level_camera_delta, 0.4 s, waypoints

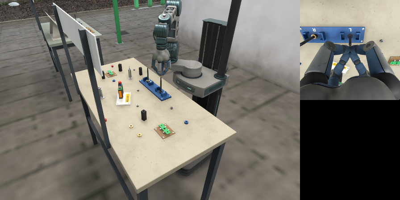R 57 564 1091, 0 100 0, -24 0 -97, 5, tips 0 -12 155, 13 0 155, 0 11 155, -12 0 155. Base. Camera 732, -1 58 81, 100 2 0

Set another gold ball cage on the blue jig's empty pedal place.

R500566500500500500495t500508495i486500491m500485491r514500491
